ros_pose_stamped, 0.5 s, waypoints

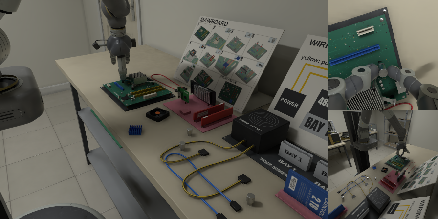R 503 222 59, 5 16 -99, 31 94 17, 12, tips 0 -20 176, 30 113 167, 0 15 177, -30 111 168. Camera 143 -760 434, 44 76 -47, 86 -51 -2
pose: {position: {x: 0.5031, y: 0.2221, z: 0.0588}, orientation: {x: 0.158, y: 0.984, z: 0.085, w: 0.014}}
gripper: {position: 0.0117}
thumb: {thumb_x: 0.0000, thumb_y: -0.0196, thumb_z: 0.1755}
index: {index_x: 0.0303, index_y: 0.1132, index_z: 0.1667}
middle: {middle_x: 0.0000, middle_y: 0.0154, middle_z: 0.1770}
ring: {ring_x: -0.0303, ring_y: 0.1112, ring_z: 0.1681}

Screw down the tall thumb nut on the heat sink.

pose: {position: {x: 0.5017, y: 0.2227, z: 0.0592}, orientation: {x: 0.556, y: 0.827, z: 0.069, w: 0.050}}
gripper: {position: 0.0000}
thumb: {thumb_x: 0.0000, thumb_y: -0.0122, thumb_z: 0.1736}
index: {index_x: 0.0303, index_y: 0.1078, index_z: 0.1703}
middle: {middle_x: 0.0000, middle_y: 0.0072, middle_z: 0.1742}
ring: {ring_x: -0.0303, ring_y: 0.1038, ring_z: 0.1725}
